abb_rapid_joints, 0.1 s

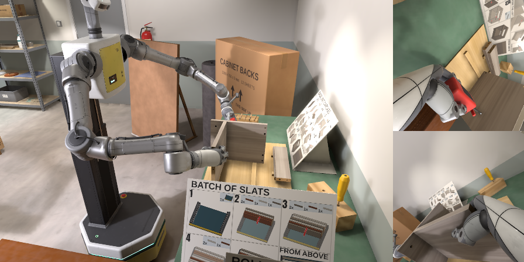R joints 25 52 -17 81 119 -43 12, 704 -326 924, 5 95 -31, 100 -5 0, 9, tips 17 38 134, 25 64 135, 6 64 135, -12 64 131. L joints 53 41 -64 73 126 -35 82, 723 67 847, 1 -100 7, -41 6 91, 35, tips 14 -25 133, 27 -76 136, 6 -76 135, -12 -66 131. Torso joints 858. Base. Camera 846 -1299 1509, -20 87 -45, 98 21 -3
T_ROB_R: MoveAbsJ [25.0,52.1,-16.8,80.9,118.8,-42.6,12.2], vmax, fine, tool0;
T_ROB_R: g_MoveTo 9.1;
T_ROB_R: Set_thumb [16.6,38.5,133.7];
T_ROB_R: Set_index [24.7,63.5,134.8];
T_ROB_R: Set_middle [6.3,64.1,135.5];
T_ROB_R: Set_ring [-11.6,64.2,131.0];
T_ROB_L: MoveAbsJ [52.7,41.4,-64.0,73.0,125.7,-34.8,82.2], vmax, fine, tool0;
T_ROB_L: g_MoveTo 35.2;
T_ROB_L: Set_thumb [14.4,-25.0,133.2];
T_ROB_L: Set_index [27.0,-76.5,135.8];
T_ROB_L: Set_middle [6.3,-76.2,134.8];
T_ROB_L: Set_ring [-11.6,-65.7,130.7];
Set_torso [858.2];
Set_base [0.0,0.0,0.0];

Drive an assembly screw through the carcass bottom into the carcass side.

T_ROB_R: MoveAbsJ [25.1,51.9,-17.2,81.2,118.6,-42.2,12.7], vmax, fine, tool0;
T_ROB_R: g_MoveTo 0.0;
T_ROB_R: Set_thumb [20.6,85.8,104.7];
T_ROB_R: Set_index [20.3,35.6,120.7];
T_ROB_R: Set_middle [6.2,47.8,128.3];
T_ROB_R: Set_ring [-11.5,56.3,128.0];
T_ROB_L: MoveAbsJ [52.8,41.0,-64.3,73.8,125.2,-33.4,82.2], vmax, fine, tool0;
T_ROB_L: g_MoveTo 20.1;
T_ROB_L: Set_thumb [11.4,-74.0,110.2];
T_ROB_L: Set_index [22.0,-44.5,122.8];
T_ROB_L: Set_middle [5.6,-56.1,126.7];
T_ROB_L: Set_ring [-11.6,-68.7,131.5];
Set_base [0.1,0.0,0.0];
